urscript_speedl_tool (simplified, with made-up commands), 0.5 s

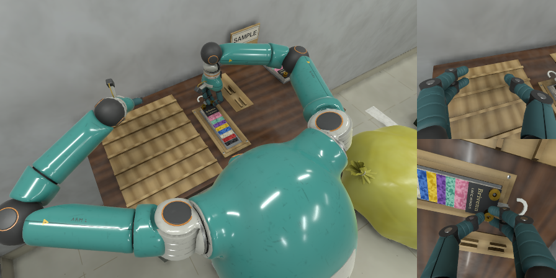R -2 753 694, 1 100 0, -72 1 70, 5, tips 0 -11 145, 12 11 146, -12 11 146. L -307 625 579, -19 65 74, 97 0 25, 63, tips 0 41 146, 12 -40 147, -12 -40 146. Base. Camera 811, -2 83 56, 100 3 0

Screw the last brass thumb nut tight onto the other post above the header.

right: speedl(in_tool([0.004, 0.002, 0.000, 0.01, 0.01, 2.04]), a=5)
right: rq_move(255)
right: set_thumb([0.000, 0.003, 0.001])
right: set_index([0.000, -0.002, 0.000])
right: set_middle([0.000, -0.002, -0.001])
left: speedl(in_tool([0.000, 0.000, 0.000, 0.00, 0.00, 0.00]), a=5)
left: rq_move(126)
left: set_thumb([0.000, 0.000, 0.000])
left: set_index([0.000, 0.000, 0.000])
left: set_middle([0.000, 0.000, 0.000])
set_base([0.000, 0.000, 0.000])
